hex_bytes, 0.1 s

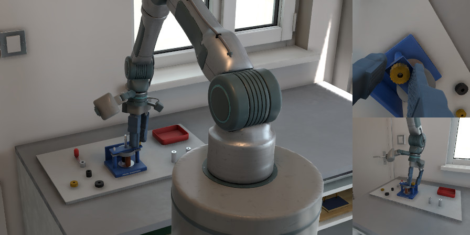R -121 873 1652, -5 99 -13, -42 -14 -90, 32. Base. Camera 977, 1 43 90, 100 -1 0

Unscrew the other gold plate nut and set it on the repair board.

7D87F97FD80B79CABEA4A800800800
